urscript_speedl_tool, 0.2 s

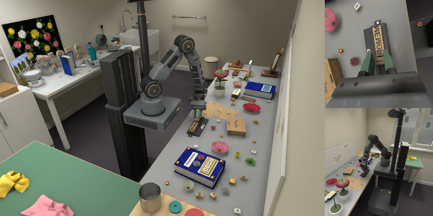R 184 805 1179, -20 75 -63, -88 15 46, 25. Base. Camera 1677, -3 53 85, 100 5 0

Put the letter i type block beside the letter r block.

speedl(in_tool([-0.029, 0.007, 0.034, -0.02, 0.05, 0.03]), a=5)
rq_move(203)
set_base([0.000, 0.000, 0.00])
